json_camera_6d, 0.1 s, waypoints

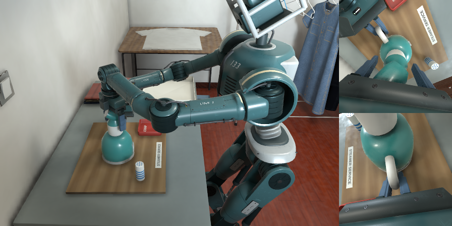R -216 89 1277, 0 99 -12, -100 0 0, 18. L -215 37 1141, 0 85 53, 68 39 -62, 90. Base. Camera 794, 0 -86 -52
{"right": {"position": [-0.216, 0.089, 1.277], "rotation": [0.003, -0.121, -0.993, -1.000, 0.001, -0.003], "gripper": 0.018}, "left": {"position": [-0.215, 0.037, 1.141], "rotation": [0.733, -0.362, 0.576, 0.680, 0.389, -0.621], "gripper": 0.090}, "base": [0.000, 0.000, 0.000]}

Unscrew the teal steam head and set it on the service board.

{"right": {"position": [-0.216, 0.088, 1.277], "rotation": [0.005, -0.120, -0.993, -1.000, 0.001, -0.005], "gripper": 0.000}, "left": {"position": [-0.215, 0.037, 1.141], "rotation": [0.983, -0.103, 0.154, 0.185, 0.519, -0.834], "gripper": 0.047}, "base": [-0.001, 0.000, 0.000]}
